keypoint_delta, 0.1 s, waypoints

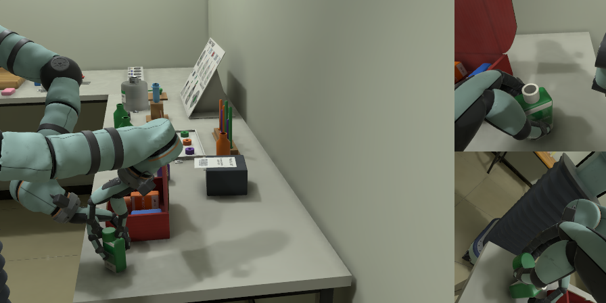R -221 478 879, 0 100 0, -99 0 13, 20, tips 13 23 104, 18 55 105, 3 56 105. L -230 560 955, 44 81 -38, -66 0 -76, 38, tips 12 -14 105, 18 -65 106, 3 -64 105. Base. Camera 1383, 0 34 94, 100 0 0

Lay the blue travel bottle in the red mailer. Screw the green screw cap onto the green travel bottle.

R500500500486500501514500498t501511497i499494498m500496499 L488514511526472482520472475t500501500i500500500m500500500 B500500500
